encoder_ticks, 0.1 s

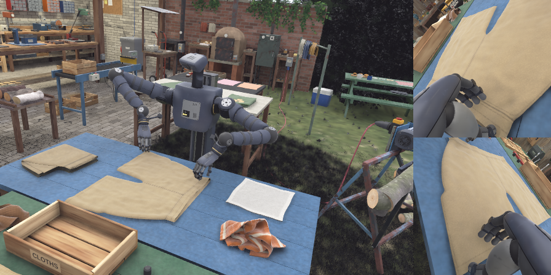R joints -53 130 36 139 46 -34 68, 395 -140 849, 0 0 -100, 76 65 0, 46, tips 15 17 124, 21 77 125, 4 77 125, -12 78 122, -27 80 109. L joints 53 69 -54 110 81 -58 -3, 514 280 848, -1 0 -100, -77 63 0, 46, tips 15 -16 124, 21 -77 125, 4 -78 125, -12 -78 122, -27 -80 109. Torso joints 592. Base. Camera 1793 792 1621, -86 -34 -38, -40 91 9
1446,3524,2455,3633,2576,1661,2819,46,15,17,124,21,77,125,4,77,125,-12,78,122,-27,80,109,2650,2831,1434,3299,2967,1384,2012,46,15,-16,124,21,-77,125,4,-78,125,-12,-78,122,-27,-80,109,592,0,0,2048

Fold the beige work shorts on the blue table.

1390,3519,2468,3625,2516,1649,2844,46,15,16,124,21,77,126,4,77,125,-12,78,122,-27,80,109,2631,2824,1426,3286,2953,1407,2003,46,15,-16,124,21,-78,125,4,-78,125,-12,-78,122,-27,-80,109,592,0,0,2048
